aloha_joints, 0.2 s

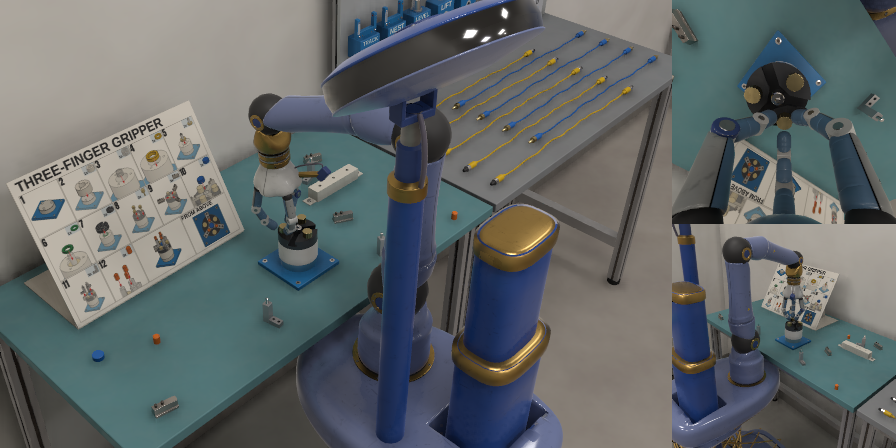R joints -7 -10 0 120 -4 73 -94, 341 19 113, -4 -6 -100, -20 98 -5, 21, tips 0 -18 147, 16 9 147, -16 10 146. Torso joints 389. Base. Camera -679 967 1170, 54 -58 -61, -73 -68 1
[-0.125, -0.177, -0.004, 2.088, -0.062, 1.281, -1.634, 0.15, 0.000, -0.018, 0.147, 0.016, 0.009, 0.147, -0.016, 0.010, 0.146, 0.389, 0.000, 0.000, 0.000]

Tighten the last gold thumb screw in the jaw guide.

[-0.180, -0.174, -0.046, 2.085, -0.076, 1.285, -2.098, 0.15, 0.000, -0.018, 0.147, 0.016, 0.009, 0.147, -0.016, 0.010, 0.146, 0.389, 0.000, 0.000, 0.000]
